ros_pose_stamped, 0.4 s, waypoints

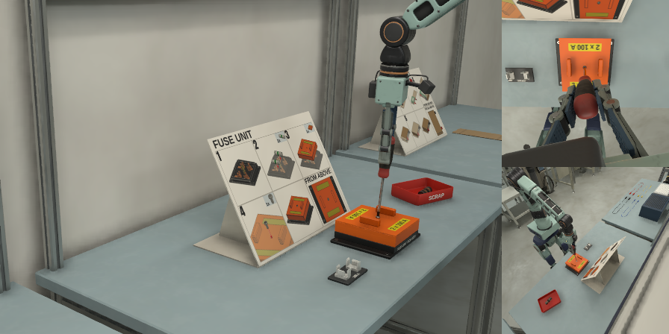R 448 -70 221, 1 0 -100, 27 -96 0, 28. Base. Camera -148 1289 610, 56 -78 -29, -81 -59 2
pose: {position: {x: 0.4476, y: -0.0702, z: 0.2210}, orientation: {x: 0.990, y: 0.138, z: 0.007, w: 0.000}}
gripper: {position: 0.0281}
base: {forward: 0.0000, left: 0.0000, turn_left: 0.000}

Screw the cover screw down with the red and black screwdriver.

pose: {position: {x: 0.4474, y: -0.0659, z: 0.2160}, orientation: {x: 0.946, y: -0.324, z: 0.002, w: -0.002}}
gripper: {position: 0.0191}
base: {forward: 0.0001, left: 0.0001, turn_left: 0.000}
